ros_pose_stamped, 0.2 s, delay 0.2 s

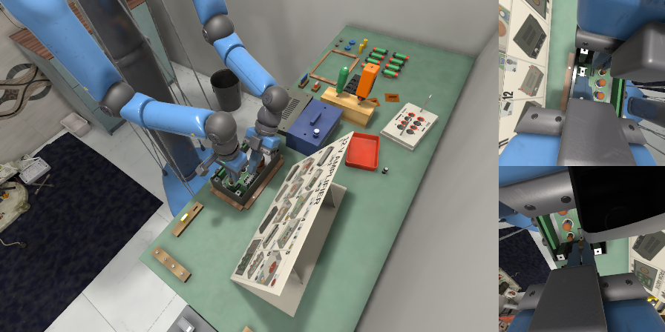R 449 -131 99, 0 0 -100, 100 0 0, 8. L 477 -79 96, 0 -62 -79, -100 0 0, 0. Base. Camera 782 -399 780, -39 39 -83, 80 59 -9
right_pose: {position: {x: 0.4488, y: -0.1312, z: 0.0991}, orientation: {x: 0.707, y: 0.707, z: 0.001, w: 0.000}}
right_gripper: {position: 0.0076}
left_pose: {position: {x: 0.4775, y: -0.0787, z: 0.0956}, orientation: {x: 0.670, y: -0.667, z: 0.231, w: 0.231}}
left_gripper: {position: 0.0000}
base: {forward: 0.0000, left: 0.0000, turn_left: 0.000}

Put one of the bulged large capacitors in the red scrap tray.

right_pose: {position: {x: 0.4436, y: -0.1547, z: 0.1355}, orientation: {x: 0.769, y: 0.639, z: 0.010, w: 0.006}}
right_gripper: {position: 0.0003}
left_pose: {position: {x: 0.4675, y: -0.0826, z: 0.1134}, orientation: {x: 0.680, y: -0.681, z: 0.193, w: 0.191}}
left_gripper: {position: 0.0160}
base: {forward: -0.0003, left: 0.0002, turn_left: 0.000}
